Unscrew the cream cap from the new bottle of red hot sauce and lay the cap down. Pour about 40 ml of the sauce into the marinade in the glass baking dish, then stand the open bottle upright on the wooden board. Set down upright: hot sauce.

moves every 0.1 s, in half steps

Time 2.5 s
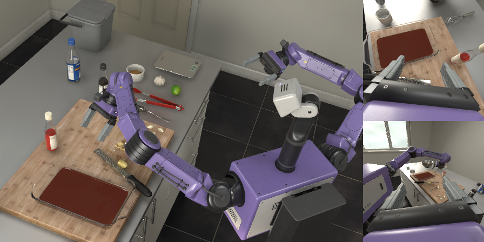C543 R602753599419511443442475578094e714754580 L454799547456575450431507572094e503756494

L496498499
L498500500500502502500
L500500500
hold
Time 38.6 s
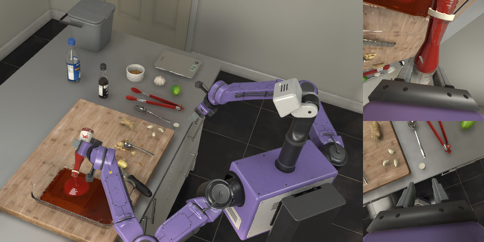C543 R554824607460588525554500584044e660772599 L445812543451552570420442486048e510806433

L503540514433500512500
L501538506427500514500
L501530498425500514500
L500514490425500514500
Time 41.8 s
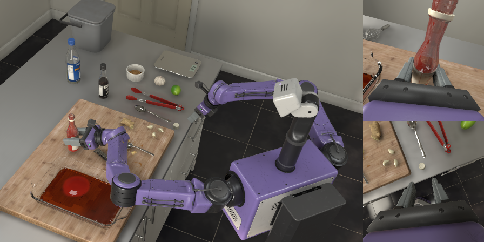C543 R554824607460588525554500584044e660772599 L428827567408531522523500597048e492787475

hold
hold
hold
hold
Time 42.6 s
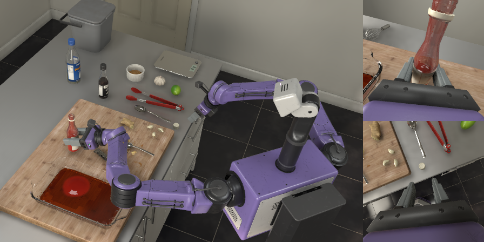C543 R554824607460588525554500584044e660772599 L428827567408531522523500597048e492788475

hold
L500500500
hold
hold
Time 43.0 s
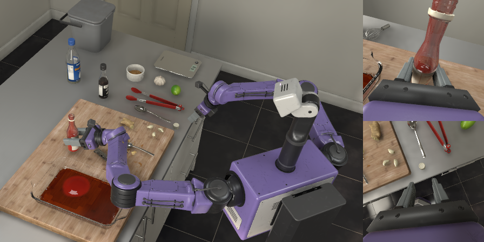C543 R554824607460588525554500584044e660772599 L427827567408531522523500597048e492788475

hold
L500500500500500500532
hold
hold
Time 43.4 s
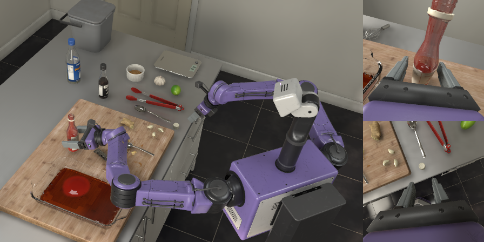C543 R554824607460588525554500584044e660772599 L427827567408531522523500597080e492788475

hold
L502498500
L512498497
L525494494500500500506
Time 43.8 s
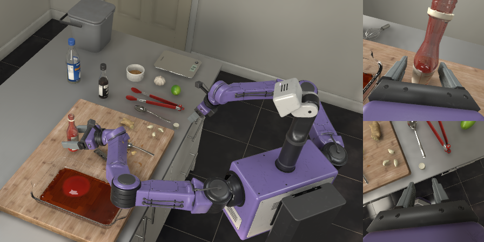C543 R554824607460588525554500584044e660772599 L428827567408531522523500597080e492788475

L552484487
L576470481500500500506
L595452477
L603438475
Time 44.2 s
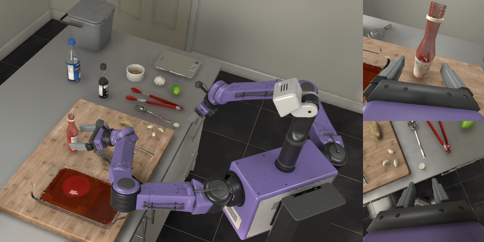C543 R554824607460588525554500584044e660772599 L438823565408531523524500597093e492788470

L595430477
L580432480
L556446486
L537460491
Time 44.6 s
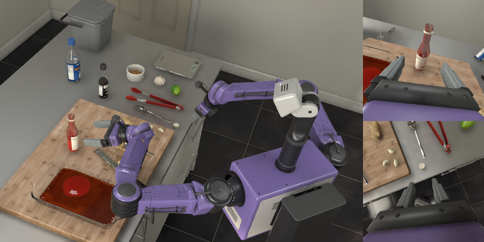C543 R554824607460588525554500584044e660772599 L452813561408531523524499597093e493788466

L519478495498500500500
L510488498
hold
hold
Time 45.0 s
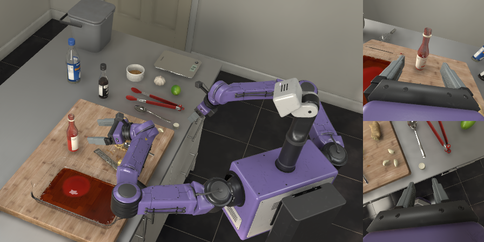C543 R554824607460588525554500584044e660772599 L454810561408531523524500597093e493787465

hold
hold
hold
hold
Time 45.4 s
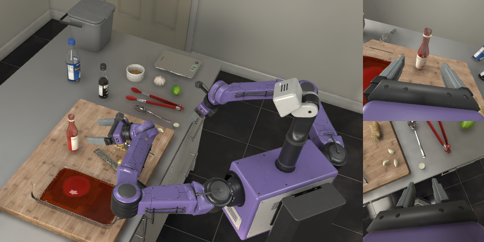C543 R554824607460588525554500584044e660772599 L454810561408531523524500597093e493787465

hold
hold
hold
hold
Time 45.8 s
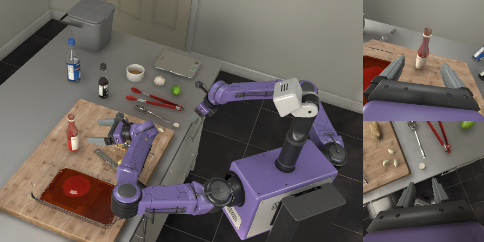C543 R554824607460588525554500584044e660772599 L454810561408531522524500597093e493787465

hold
hold
hold
hold
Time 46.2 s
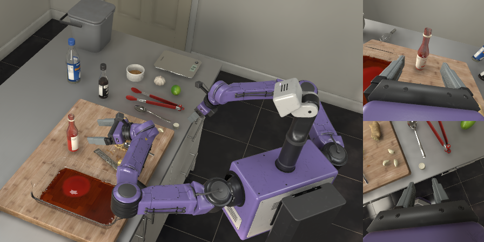C543 R554824607460588525554500584044e660772599 L454810561408531523524500597093e493787465

hold
hold
hold
hold
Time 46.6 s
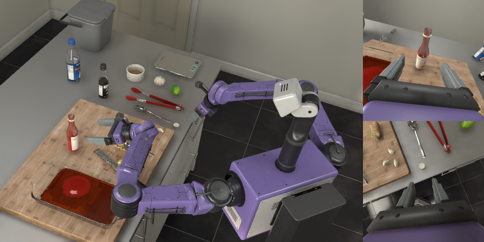C543 R554824607460588525554500584044e660772599 L454810561408531523524500597093e493787465

hold
hold
hold
hold
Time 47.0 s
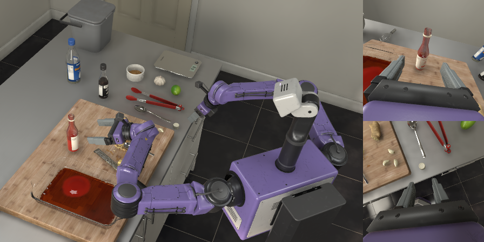C543 R554824607460588525554500584044e660772599 L454810561408531523524500597093e493787465

hold
hold
hold
hold
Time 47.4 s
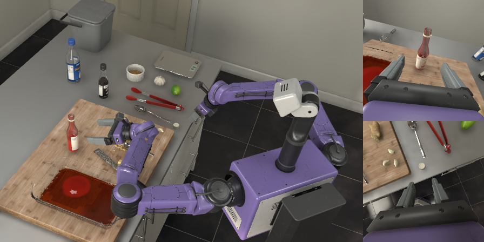C543 R554824607460588525554500584044e660772599 L454810561408531523524500597093e493787465

hold
hold
hold
hold
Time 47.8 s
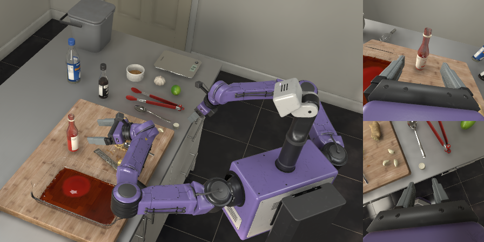C543 R554824607460588525554500584044e660772599 L454810561408531523524500597093e493787465

hold
hold
hold
hold
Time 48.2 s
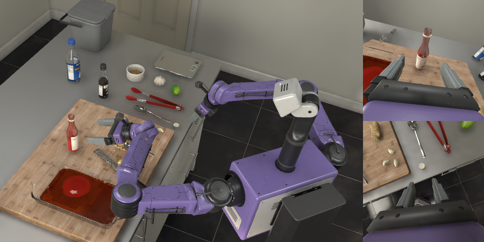C543 R554824607460588525554500584044e660772599 L454810561408531523524500597093e493787465

hold
hold
hold
hold
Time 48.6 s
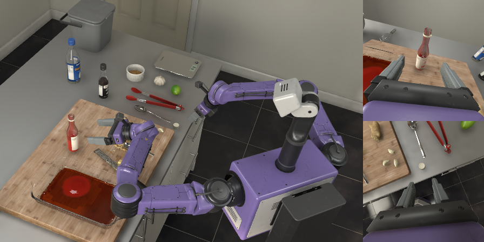C543 R554824607460588525554500584044e660772599 L454810561408531523524500597093e493787465

hold
hold
hold
hold
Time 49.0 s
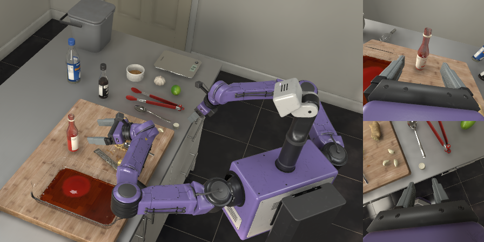C543 R554824607460588525554500584044e660772599 L454810561408531523524500597093e493787465

hold
hold
hold
hold
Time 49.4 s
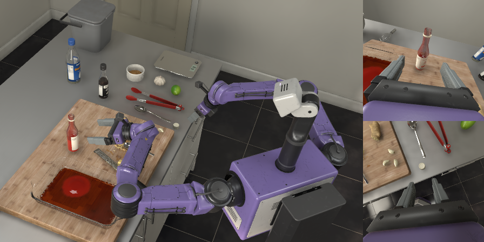C543 R554824607460588525554500584044e660772599 L454810561408531523524500597093e493787465

hold
hold
hold
hold
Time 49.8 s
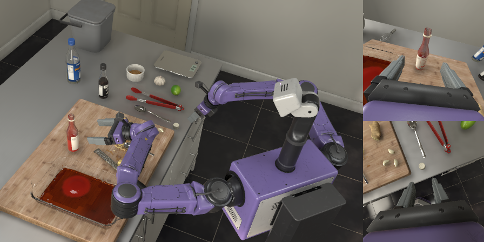C543 R554824607460588525554500584044e660772599 L454810561408531523524500597093e493787465

hold
hold
hold
hold
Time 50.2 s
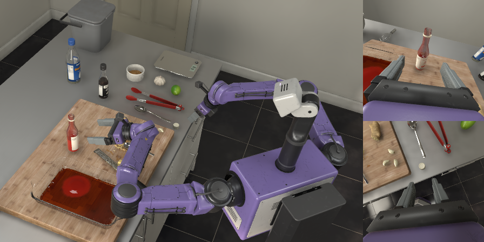C543 R554824607460588525554500584044e660772599 L454810561408531523524500597093e493787465

hold
hold
hold
hold
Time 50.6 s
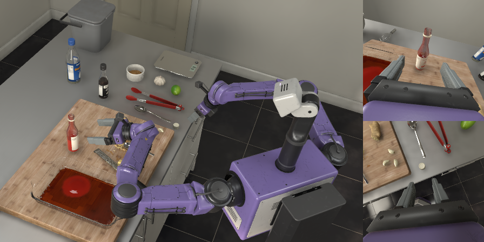C543 R554824607460588525554500584044e660772599 L454810561408531523524500597093e493787465

hold
hold
hold
hold
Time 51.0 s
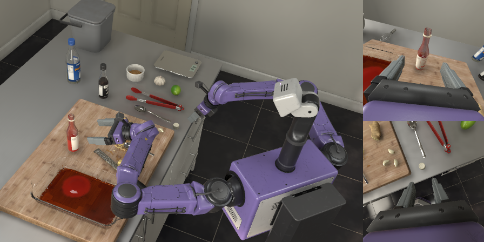C543 R554824607460588525554500584044e660772599 L454810561408531523524500597093e493787465

hold
hold
hold
hold
